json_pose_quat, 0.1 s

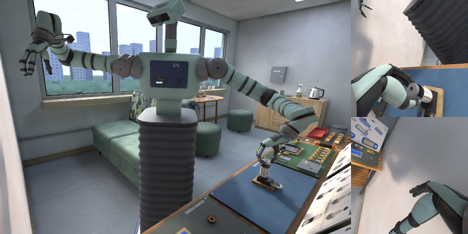R 359 -430 399, 0 0 -100, 100 0 0, 81, tips 13 -10 103, 18 89 104, 3 90 105. L 355 401 100, 0 0 -100, -8 100 0, 29, tips 12 -18 105, 20 -60 105, 5 -59 106. Base. Camera 989 58 421, -97 -2 -25, -3 100 4
{"right": {"position": [0.359, -0.430, 0.399], "rotation": [0.001, -0.707, -0.707, -0.001], "gripper": 0.081, "thumb": [0.013, -0.010, 0.103], "index": [0.018, 0.089, 0.104], "middle": [0.003, 0.090, 0.105]}, "left": {"position": [0.355, 0.401, 0.100], "rotation": [0.002, 0.040, -0.999, -0.001], "gripper": 0.029, "thumb": [0.012, -0.018, 0.105], "index": [0.020, -0.060, 0.105], "middle": [0.005, -0.059, 0.106]}, "base": [0.000, 0.000, 0.000]}

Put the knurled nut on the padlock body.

{"right": {"position": [0.358, -0.430, 0.399]}, "left": {"position": [0.354, 0.401, 0.100], "rotation": [0.003, 0.260, -0.966, -0.001], "gripper": 0.033, "thumb": [0.013, -0.016, 0.105], "index": [0.020, -0.062, 0.105], "middle": [0.005, -0.062, 0.106]}}
